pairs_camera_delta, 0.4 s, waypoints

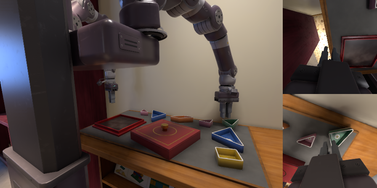R 431 109 709, 3 99 14, 100 -3 -6, 16. L -204 49 962, 4 99 15, 62 9 -78, 16. Base. Camera 300, -4 -99 -15

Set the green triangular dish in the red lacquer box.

R: position x=+2 y=+1 z=+2 rotation rx=+0.4 ry=+0.0 rz=-0.4 | L: position x=+0 y=+0 z=+0 | base forward=+0 left=+0 turn_left=+0.0
